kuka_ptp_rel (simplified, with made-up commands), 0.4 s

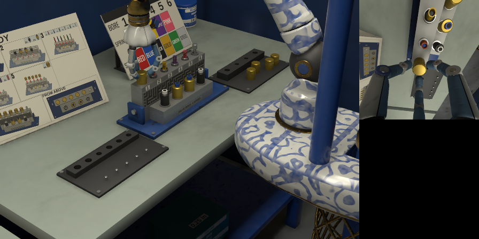R joints -5 29 17 94 -9 58 -137, 523 143 171, 0 0 -100, -95 33 0, 36, tips 0 -25 147, 22 13 147, -23 13 147. Torso joints 542. Base. Camera -531 1280 938, 54 -67 -52, -78 -62 -1

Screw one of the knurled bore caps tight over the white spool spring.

PTP_REL {A1 4.59, A2 1.44, A3 6.60, A4 -0.17, A5 -4.46, A6 0.69, A7 -27.06}
GRIP(25.0)
SET_thumb({thumb_x 0.0, thumb_y 5.0, thumb_z 0.0})
SET_index({index_x -5.1, index_y -3.1, index_z 0.1})
SET_middle({middle_x 4.1, middle_y -2.0, middle_z 0.1})
